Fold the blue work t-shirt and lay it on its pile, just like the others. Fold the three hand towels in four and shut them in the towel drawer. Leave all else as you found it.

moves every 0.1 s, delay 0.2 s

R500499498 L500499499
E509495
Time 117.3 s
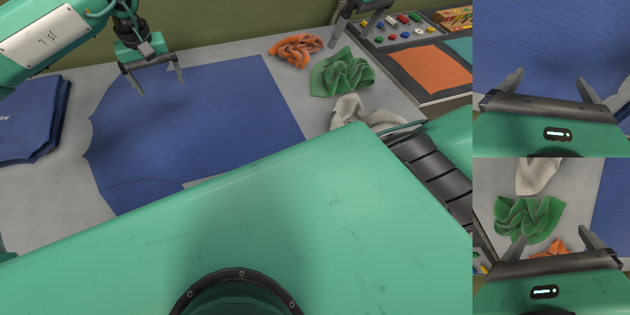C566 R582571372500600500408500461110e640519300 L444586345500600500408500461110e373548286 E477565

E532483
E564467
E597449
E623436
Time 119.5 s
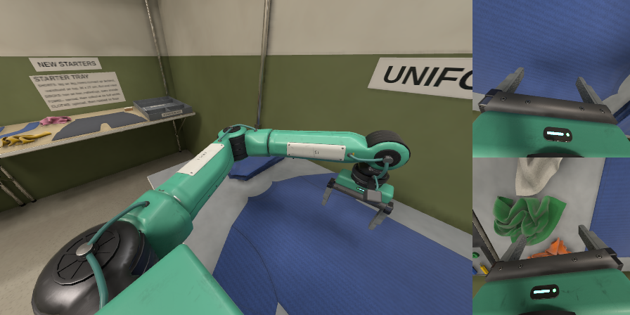C531 R658585187500600500435500576110e606533110 L591600311500600500436500576110e513562360 E549531

E617464
E590473
E554484
hold
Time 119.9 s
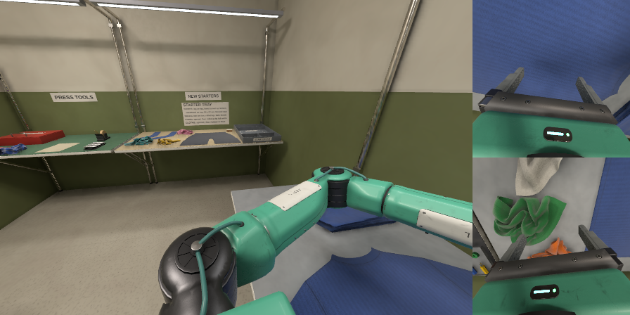C522 R620589114500600500481500598110e537537072 L621604255500600500481500598110e578567336 E579522

hold
hold
hold
hold
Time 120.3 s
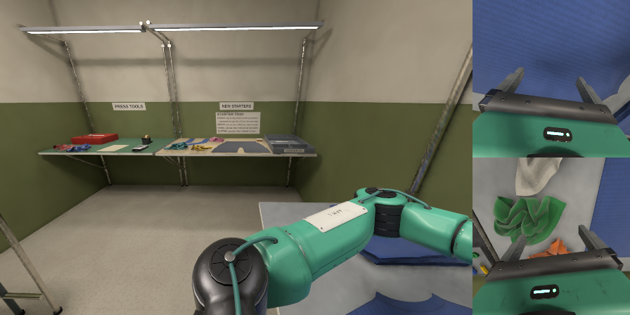C520 R610590103500600500490500599110e523538069 L624605244500600500490500599110e588567328 E584520

hold
E498500
E485501
E461502
E431504
E400505
E374507
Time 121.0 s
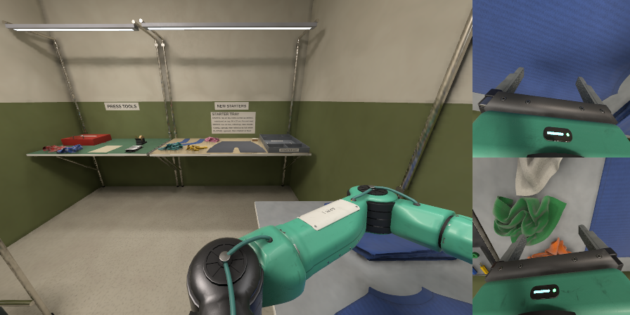C520 R620590114500600500481500598110e537538072 L621605255500600500481500598110e578567336 E579520

E354508
E341508
E336508
E339508
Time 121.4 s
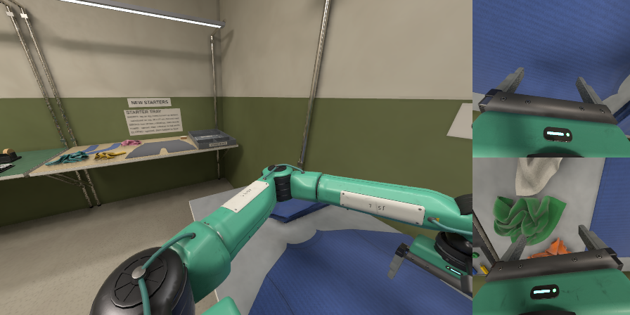C522 R659589192500600500433500574110e610537113 L588604313500600500433500574110e509566360 E548522

E350508
E369507
E396506
E427504
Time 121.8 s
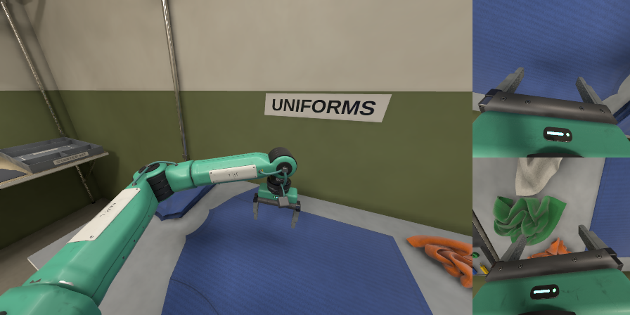C524 R644588300500600500401500515110e655536208 L511603349500600500401500516110e421565336 E509524

hold
hold
hold
hold
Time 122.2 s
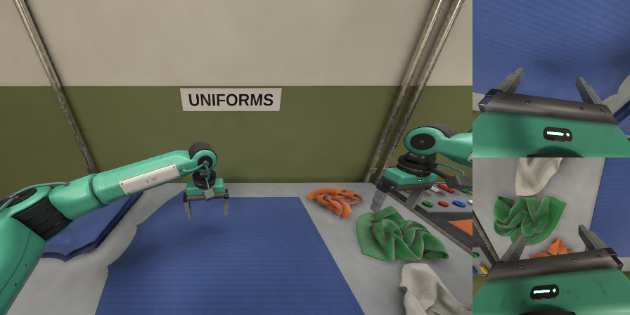C525 R613588341500600500401500484110e652535256 L472602347500600500401500485110e390565306 E491525

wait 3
E496500
E480502
E452504
E418506
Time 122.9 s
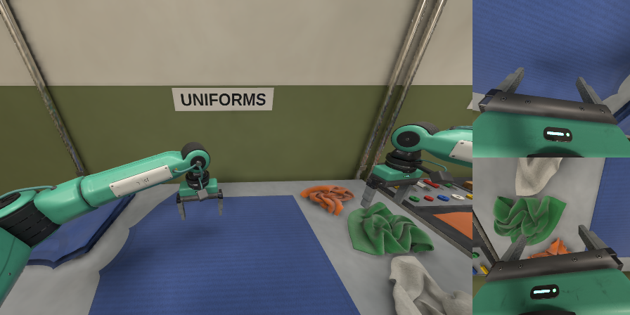C525 R611588343500600500402500482110e652535260 L470602346500600500402500482110e388565304 E490525

E387508
E364509
E352510
E351511
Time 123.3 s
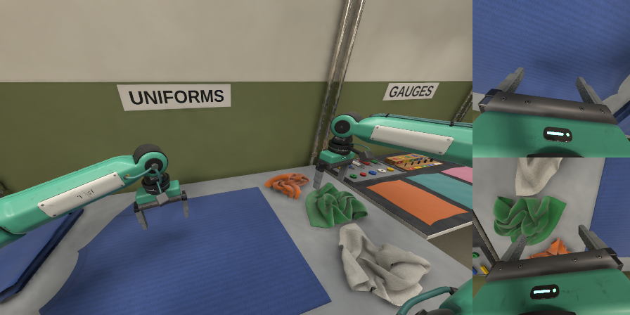C527 R562587375500600500414500449110e630535310 L429602329500600500414500449110e367564261 E469527

E362510
E384509
E415506
E450503
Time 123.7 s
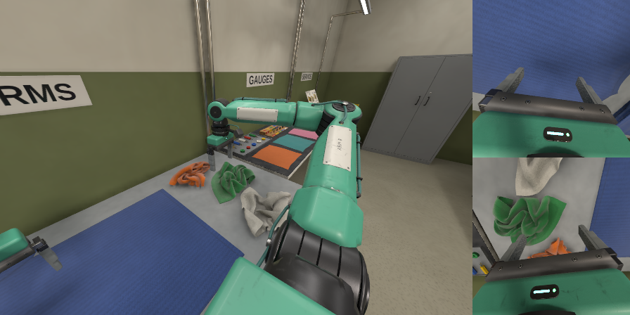C529 R462586383500600500460500408110e554534371 L381601268500600500460500409110e371563177 E433529

hold
hold
hold
hold
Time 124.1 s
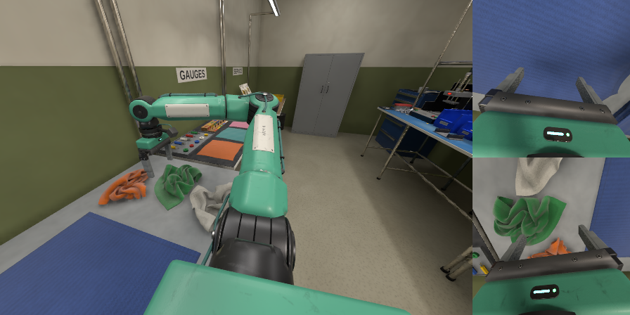C530 R427586371500600500482500402110e520533379 L374600240500600500481500402110e385563149 E420530

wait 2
E502501
E516503
E542506
E574509
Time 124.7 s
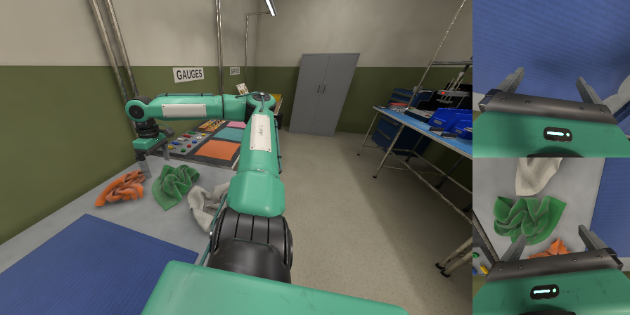C530 R429585372500600500481500402110e521533379 L374600241500600500480500402110e384563150 E421530

E605513
E631516
E648518
E656519
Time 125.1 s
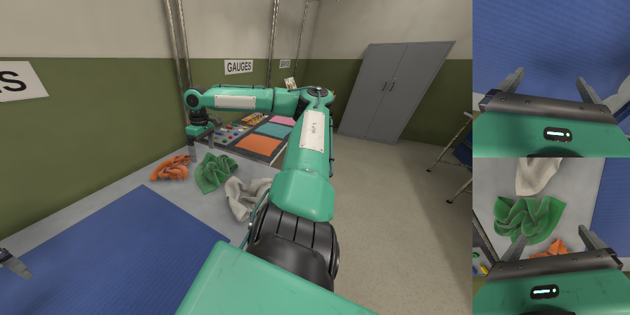C533 R490584388500600500445500417110e579532359 L390599288500600500445500417110e364561200 E443533

E654519
E642518
E621515
E591512
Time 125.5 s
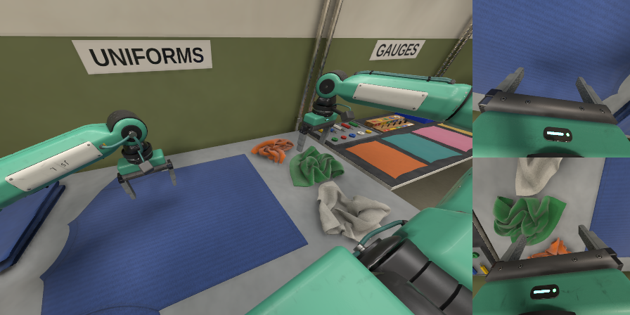C538 R592582359500600500405500468110e645530283 L452597342500600500405500468110e378559288 E481538

E557507
hold
hold
hold
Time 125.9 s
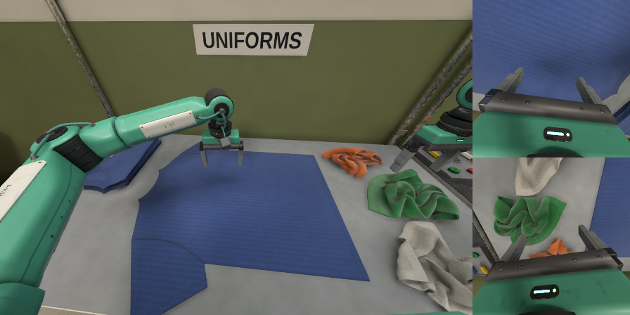C540 R630581324500600500400500499110e656529234 L491596351500600500400500500110e404558323 E499540

hold
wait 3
B496500499
B489500498
B480500497
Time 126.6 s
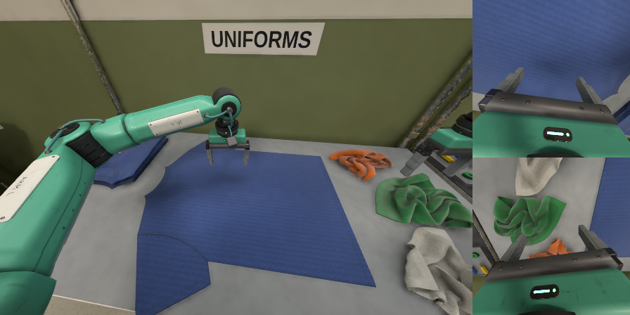C540 R631581322500600500400500501110e656529232 L493596351500600500400500501110e405558324 E500540

B470500496
R499498497 B461500494
B454500492
B448501491
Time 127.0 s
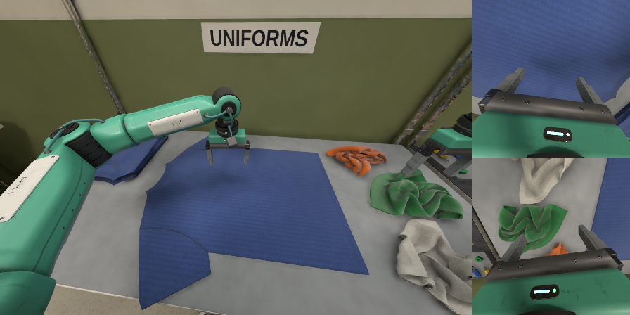C540 R631581322500600500400500501110e656529228 L493596350500600500400500501110e405558322 E500540

B442501491
B437501490
B433500489
B431500489
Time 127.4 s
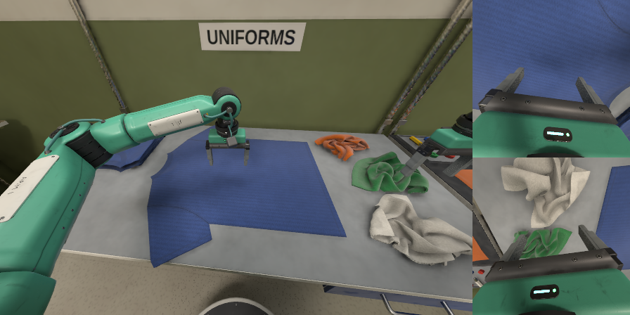C540 R631581322500600500400500501110e656529228 L493596351500600500400500501110e405558321 E500540

B430501489
B431501489
B433501489
B436500490
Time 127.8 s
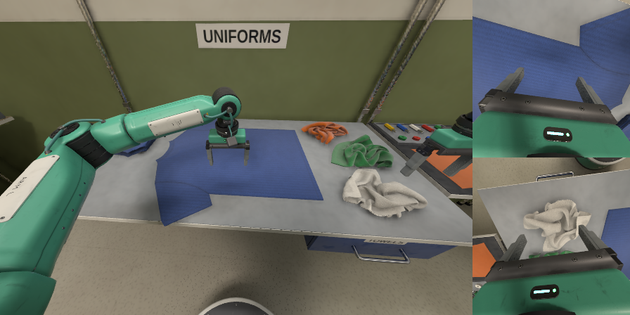C540 R631581322500600500400500501110e655529228 L493596351500600500400500501110e405558321 E500540

B440500490
B445500491
B452501492
B459501494
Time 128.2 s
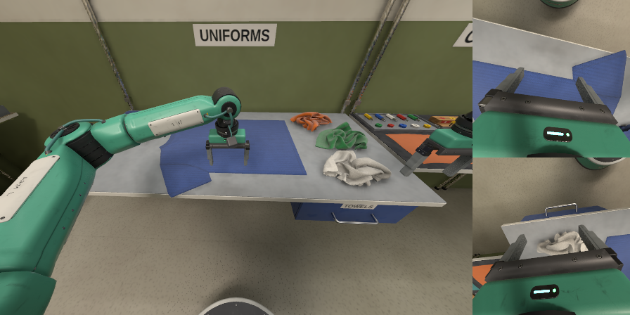C540 R631581322500600500400500501110e656529230 L493596351500600500400500501110e405558322 E500540

B468500495
B476500496
B486500497
hold
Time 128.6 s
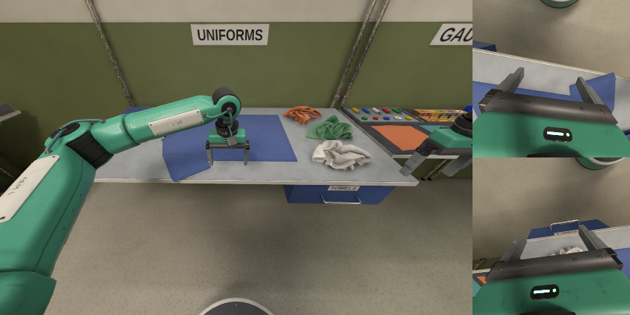C540 R631581323500600500400500501110e656528232 L493596352500600500400500501110e405558324 E500540

hold
hold
hold
hold
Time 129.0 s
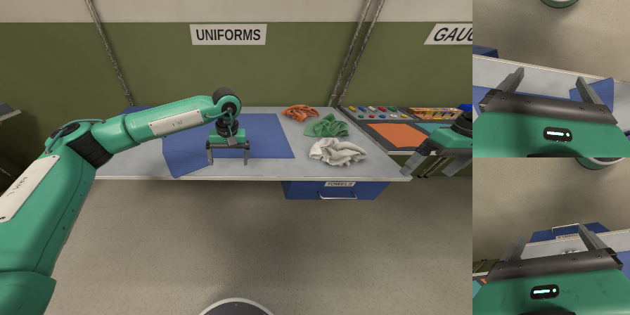C540 R631581322500600500400500501110e656528233 L493596351500600500400500501110e405558324 E500540

hold
R499499499
hold
hold
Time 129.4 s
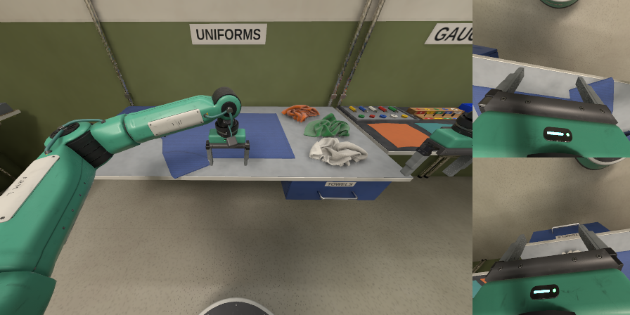C540 R631581322500600500400500501110e656529233 L493596351500600500400500501110e405558325 E500540

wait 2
R499496499 L499497499
R499492499e499492502 L499492499e501494500
R499488499e500487502 L499487499e501488500
R499483498e500483502 L499484499e501484500
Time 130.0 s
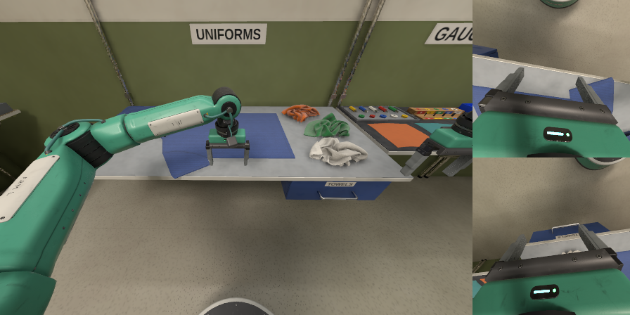C540 R631580322500600500400500501110e655527233 L493595351500600500400500501110e405557324 E500540

R499480498e500480502 L499481499e501482500
R499476499e499477502 L499477499e501479500
R499473499e498475502 L499473499e502477501
R499476498e499477502 L499476499e502480501
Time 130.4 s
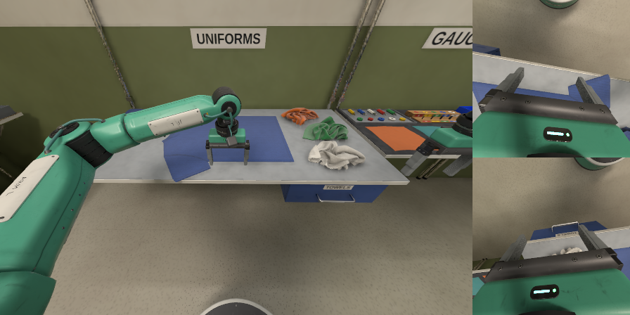C540 R631581322500600500400500501110e655527233 L493595351500600500400500501110e405557324 E500540

R499477498e499477502 L499477499e502480501
R499478499e499478502 L499479499e501480500
R500479499e499479502 L499480499e501481500
R499481499e500481502 L499482499e501483500
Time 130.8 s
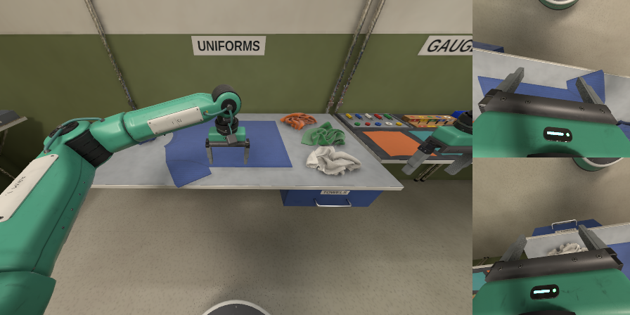C540 R631579322500600500400500501110e655526232 L493594351500600500400500501110e405556324 E500540

R499481499e500480502 L499482499e501482500
R499479498e500479502 L499479499e501481500
R499477498e499477502 L499477499e501479500
R499480498e499478502 L499480499e501481500
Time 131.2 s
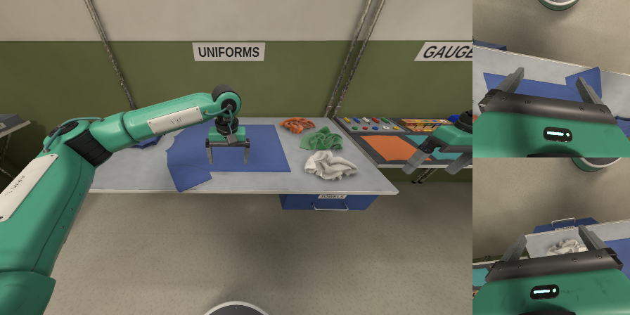C540 R631579322500600500400500501110e655527232 L493594351500600500400500501110e405556324 E500540

R499481499e500480502 L499481499e501482500
R499479499e500479503 L499479499e501481500
R499476499e499476502 L499477499e501479500
R499477498e499477502 L499478498e501480500
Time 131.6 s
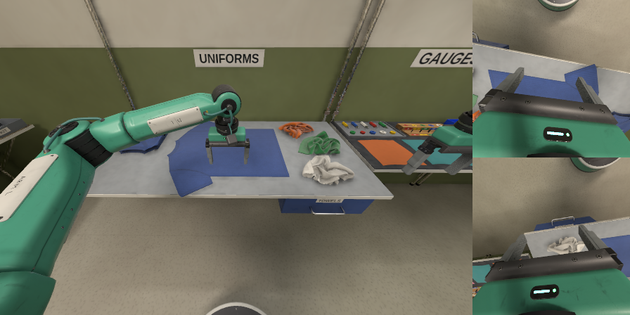C540 R631579322500600500400500501110e655527232 L493594351500600500400500501110e405556324 E500540

R499479498e500479502 L499480498e501481500
R499478499e499477502 L499478499e501479500
R499480499e499478502 L499480500e501480500
R499480498e500480502 L499480499e501481500
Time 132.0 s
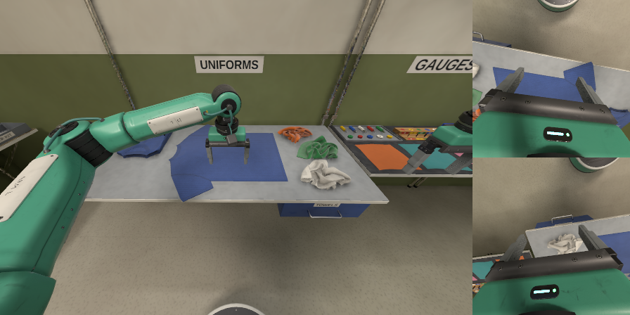C540 R631579322500600500400500501110e655527232 L493594351500600500400500501110e405556324 E500540

R499479498e500479502 L499480499e501481500
R499477499e499477502 L499477499e501480500
R499478499e499478503 L498479498e501481500
R499479498e499479502 L499479499e501481500
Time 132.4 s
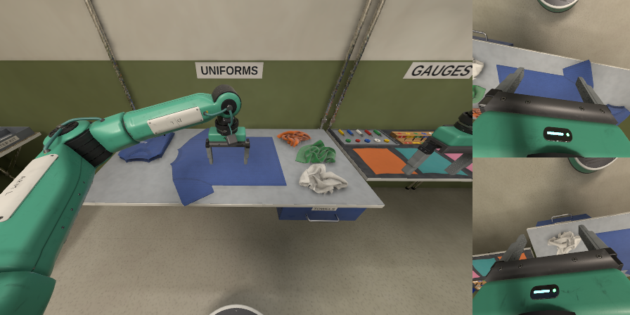C540 R631579322500600500400500501110e655527232 L493594351500600500400500501110e405556324 E500540

R499481498e500480502 L499481499e502482501
R499479498e500478502 L499479499e502481501
R499478499e499476503 L499479499e501479500
R499480498e499478503 L499481499e501480500
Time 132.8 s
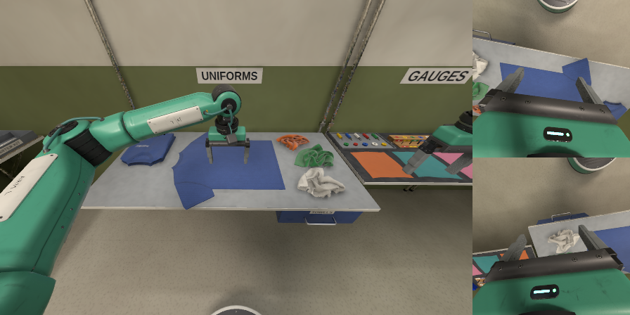C540 R631580322500600500400500501110e655527232 L493594351500600500400500501110e405556324 E500540

R498484498e500481503 L498484498e501484500
R499488499e500486503 L498489498e501488500
R499493499e500492503 L499494499
Re500497502
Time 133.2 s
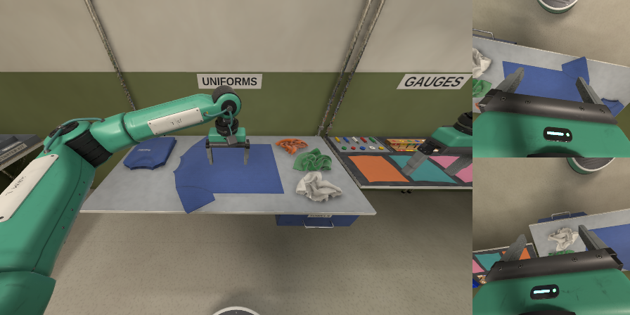C540 R631581322500600500400500501110e656528232 L493595351500600500400500501110e405558324 E500540

R499498498
hold
hold
hold
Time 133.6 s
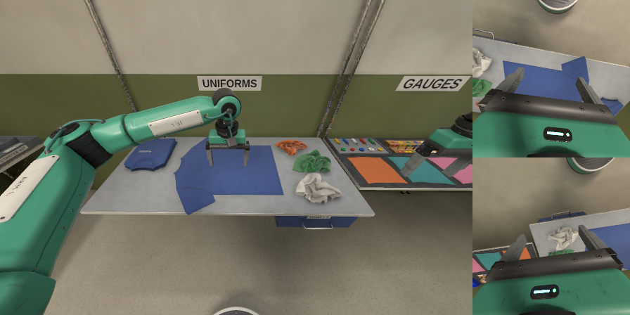C540 R631581322500600500400500501110e656529232 L493596351500600500400500501110e405558324 E500540

B504502500
B511507500
B520512500
B528517500
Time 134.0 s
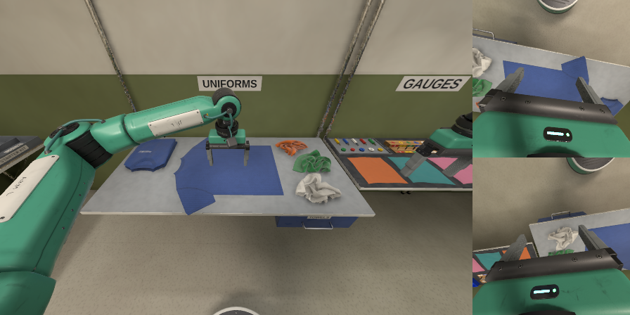C540 R630581323500600500400500501110e655529234 L492596351500600500400500501110e404558326 E500540

B536522500
B543526500
B548528500
B552531500
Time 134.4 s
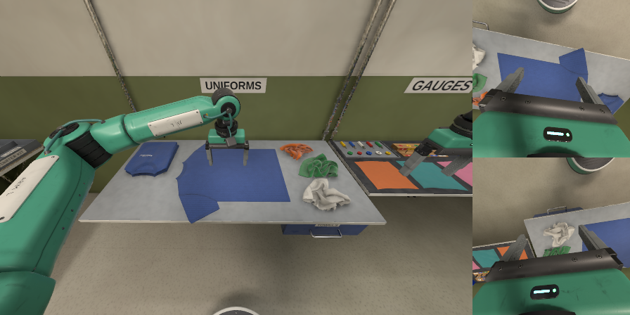C540 R630581323500600500400500501110e655528233 L492596352500600500400500501110e404558325 E500540

L500498498 B555533500
B556534500
B556534501
B555533501
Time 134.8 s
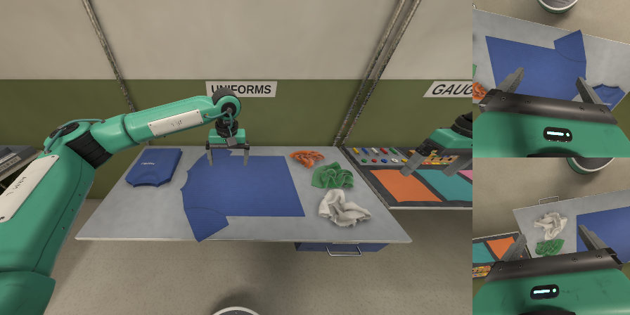C540 R631581322500600500400500501110e655529232 L493596351500600500400500501110e404558324 E500540

B553531500
B549529500
B543526500
B537522500
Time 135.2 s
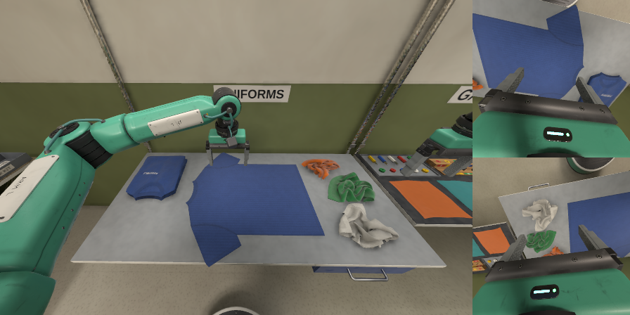C540 R631581322500600500400500501110e656529231 L493596351500600500400500501110e405558324 E500540

B530518500
B522513500
B513508500
hold
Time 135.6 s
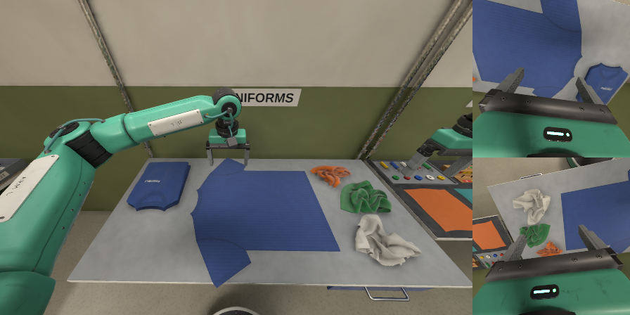C541 R631581321500600500400500501110e657529231 L493596350500600500400500501110e405558323 E500540

hold
hold
hold
hold
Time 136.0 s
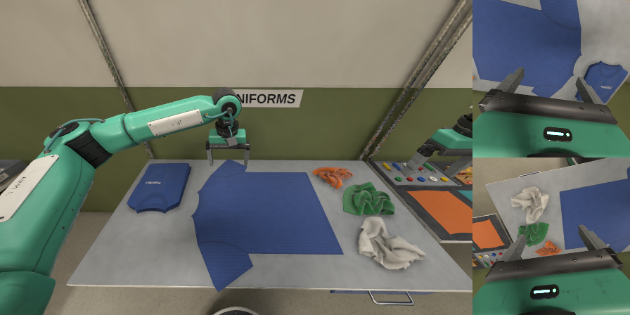C540 R631581322500600500400500501110e656530232 L493596351500600500400500501110e404558325 E500540

hold
hold
hold
hold
